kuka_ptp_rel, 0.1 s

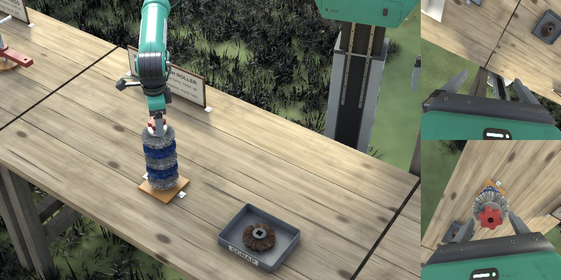R joints 49 63 -53 89 -107 89 81, 580 -490 273, -1 0 -100, -88 -48 1, 80. L joints 96 57 -84 122 99 -98 66, 475 249 486, 0 0 -100, 0 -100 0, 110. Torso joints 854. Camera 1862 149 1518, -69 -26 -68, -32 95 -3

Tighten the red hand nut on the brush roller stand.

R: PTP_REL {A1 0.60, A2 0.36, A3 0.33, A4 0.45, A5 0.28, A6 0.76, A7 0.07}
